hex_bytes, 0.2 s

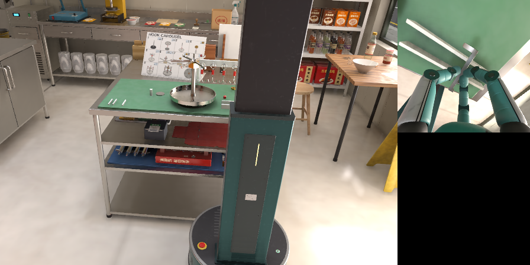R 297 677 1626, 1 99 10, 100 -1 2, 3, tips 0 -15 152, 6 4 149, -6 4 148. Base. Camera 1558, 2 49 87, 100 -4 0

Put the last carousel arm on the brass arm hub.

85976080C82C9F7411FFF800800800800800800800800800800800800
